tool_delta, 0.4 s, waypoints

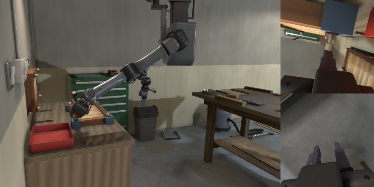R 31 459 1780, -10 100 3, -4 -3 100, 35. L -378 357 1219, -38 32 87, -92 1 -40, 0. Base. Camera 458, 0 20 98, 100 -2 0

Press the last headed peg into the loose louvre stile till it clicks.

R500500500 L522498506500501499501 B500500500
